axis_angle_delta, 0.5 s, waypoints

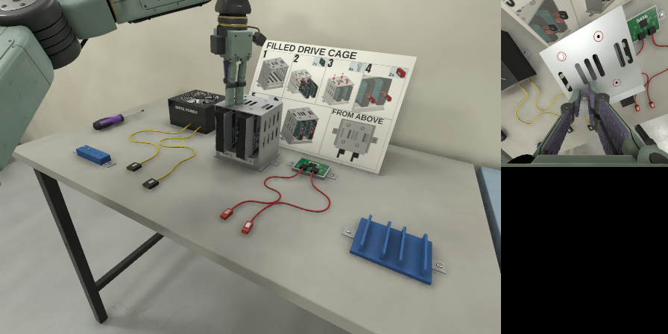R 801 -30 165, 0 0 -100, -55 -84 0, 12. Base. Camera 202 -330 368, 80 32 -51, 40 -92 4

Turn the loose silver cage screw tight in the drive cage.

position: 0.0 0.7 0.1; rotation: 0.00 0.00 1.00 63.9
